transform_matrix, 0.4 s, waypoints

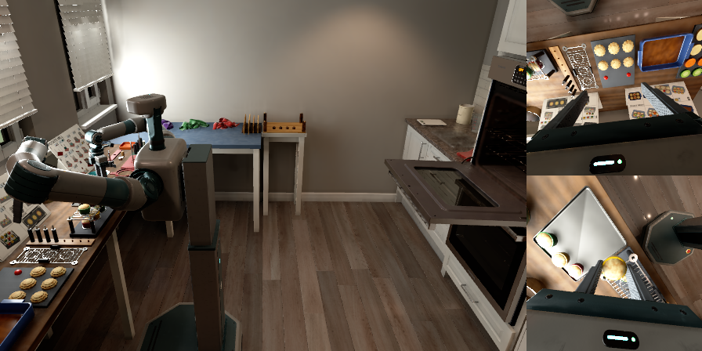R 480 -377 155, 0 0 -100, -70 72 0, 54. L 479 271 356, 33 -1 -94, 1 100 0, 126. Base. Camera -367 1487 1057, -1 -91 -42, -100 1 1
right matrix: -0.718 -0.696 0.000 0.480 -0.696 0.718 0.000 -0.377 0.000 0.000 -1.000 0.155; gripper: 0.054
left matrix: -0.945 0.007 0.328 0.479 0.005 1.000 -0.006 0.271 -0.328 -0.004 -0.945 0.356; gripper: 0.126
base: 0.000 0.000 0.000

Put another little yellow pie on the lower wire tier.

right matrix: -0.713 -0.701 -0.003 0.487 -0.701 0.713 0.000 -0.297 0.002 0.002 -1.000 0.179; gripper: 0.052
left matrix: -0.944 0.007 0.329 0.479 0.005 1.000 -0.007 0.270 -0.329 -0.005 -0.944 0.357
base: 0.000 0.000 0.001
